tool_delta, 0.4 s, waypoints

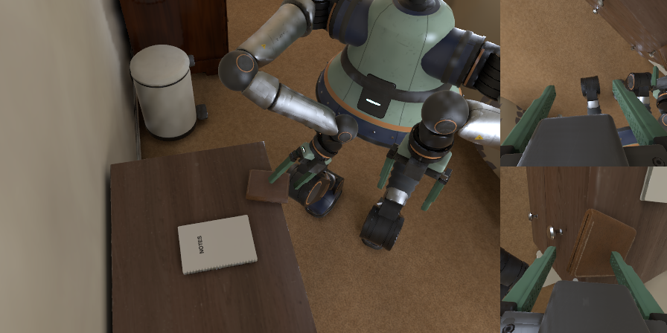R 94 985 682, -56 83 -10, -81 -57 -15, 76. L 301 733 480, 0 100 0, -83 0 56, 80. Camera 1001, 0 80 60, 100 0 0

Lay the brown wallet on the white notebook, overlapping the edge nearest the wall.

R501505509465501499490 L500500500
